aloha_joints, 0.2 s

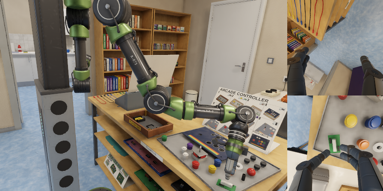R joints 42 23 66 -37 -106 -68, 406 -593 869, 0 0 -100, 93 37 0, 24, tips 0 -21 145, 12 20 147, -12 19 146. L joints 69 -9 126 -30 -113 -46, 166 594 1001, 16 53 -83, -85 -35 -39, 126, tips 0 75 145, 12 -74 147, -12 -74 147. Torso joints 725. Base. Camera -237 -890 1366, 55 78 -29, 82 -57 4
[1.204, -0.154, 2.204, -0.521, -1.981, -0.802, 1.00, 0.000, 0.075, 0.145, 0.012, -0.074, 0.147, -0.012, -0.074, 0.147, 0.725, 0.398, 1.155, -0.641, -1.851, -1.190, 0.19, 0.000, -0.021, 0.145, 0.012, 0.020, 0.147, -0.012, 0.019, 0.146, 0.725, 0.000, 0.000, 0.000]

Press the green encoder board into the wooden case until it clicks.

[1.204, -0.154, 2.204, -0.521, -1.981, -0.802, 1.00, 0.000, 0.075, 0.145, 0.012, -0.074, 0.147, -0.012, -0.074, 0.147, 0.727, 0.410, 1.080, -0.630, -1.804, -1.147, 0.19, 0.000, -0.021, 0.146, 0.012, 0.020, 0.147, -0.012, 0.019, 0.146, 0.725, 0.000, 0.000, 0.000]
